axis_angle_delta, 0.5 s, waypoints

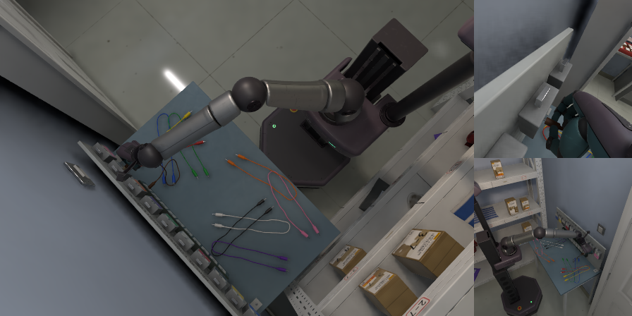R 735 -352 199, 31 14 -94, 12 -99 -11, 0, tips 15 37 106, 18 57 108, 6 45 63, -10 43 56, -22 42 51. Base. Camera 570 38 1497, -10 -11 -99, -74 68 0

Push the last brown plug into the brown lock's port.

position: 0.7 0.3 0.3; rotation: 0.02 -0.67 0.75 0.6; gripper: 0.0; thumb: 0.7 2.6 -2.0; index: 0.7 -2.8 -2.3; middle: 0.0 0.0 0.0; ring: 0.0 0.1 0.0; little: 0.0 0.0 0.0
base: 0.0 0.0 0.0
